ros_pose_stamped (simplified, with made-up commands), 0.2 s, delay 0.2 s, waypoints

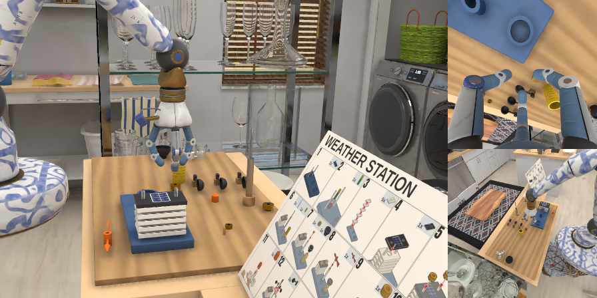R 473 -3 985, 0 1 -100, 2 100 1, 42, tips 0 -29 146, 25 14 146, -25 14 146. Base. Camera 281 -1132 1336, 26 93 -27, 96 -26 3
pose: {position: {x: 0.4727, y: -0.0031, z: 0.9851}, orientation: {x: 0.008, y: 1.000, z: 0.003, w: 0.002}}
gripper: {position: 0.0418}
thumb: {thumb_x: 0.0000, thumb_y: -0.0291, thumb_z: 0.1461}
index: {index_x: 0.0253, index_y: 0.0143, index_z: 0.1457}
middle: {middle_x: -0.0247, middle_y: 0.0140, middle_z: 0.1459}
base: {forward: 0.0000, left: 0.0000, turn_left: 0.000}

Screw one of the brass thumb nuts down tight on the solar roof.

pose: {position: {x: 0.4904, y: 0.0552, z: 0.9398}, orientation: {x: 0.013, y: 1.000, z: 0.003, w: 0.002}}
gripper: {position: 0.0321}
thumb: {thumb_x: 0.0000, thumb_y: -0.0260, thumb_z: 0.1459}
index: {index_x: 0.0222, index_y: 0.0126, index_z: 0.1456}
middle: {middle_x: -0.0215, middle_y: 0.0122, middle_z: 0.1459}
base: {forward: 0.0001, left: 0.0000, turn_left: 0.000}
